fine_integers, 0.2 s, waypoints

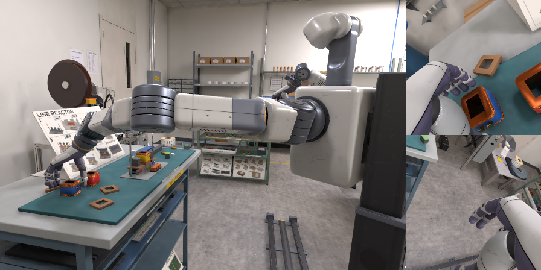R 468 -368 1125, 0 -1 -100, 100 0 0, 66, tips 15 6 125, 24 87 126, 6 87 126, -9 40 66, -21 39 60. L 623 610 911, 0 0 -100, -72 -70 0, 77, tips 15 -1 124, 21 -93 125, 4 -93 125, -12 -93 122, -28 -94 107. Base. Camera -257 814 1223, 73 -66 -18, -66 -75 2
46818,-36792,112499,22179,22130,-34,6635,1461,584,12463,2366,8725,12559,632,8713,12572,-948,4004,6575,-2087,3934,5976,62332,60997,91066,-28902,12258,-23,7704,1515,-84,12443,2108,-9271,12545,427,-9305,12519,-1243,-9276,12171,-2803,-9448,10728,0,0,0

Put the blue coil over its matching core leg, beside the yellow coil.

46819,-36791,112505,22180,22128,-33,6640,1473,553,12460,2364,8783,12558,631,8708,12577,-955,4003,6530,-2148,3937,5899,62334,60993,91096,-28901,12262,-30,5671,1515,-1284,12443,2108,-8071,12545,427,-8105,12519,-1243,-8076,12171,-2703,-8348,10928,1,3,-3
